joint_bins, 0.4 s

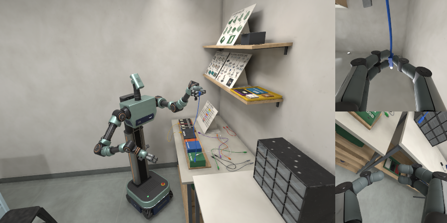R joints 1 46 120 62 -55 27, 558 -266 994, 70 46 -54, 70 -29 65, 24, tips 0 -21 129, 12 20 131, -12 20 131. L joints 88 -10 53 42 -59 -116, 779 -21 1489, 71 -70 0, 70 71 0, 3, tips 0 10 145, 12 -10 146, -12 -10 147. Torso joints 701. Base. Camera 1412 -946 1800, -67 66 -35, 72 69 -8

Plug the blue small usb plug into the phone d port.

128 127 127 128 128 127 49 128 128 128 128 128 128 128 128 128 128 128 127 128 129 127 0 128 128 128 128 128 128 128 128 128 128 93 124 171
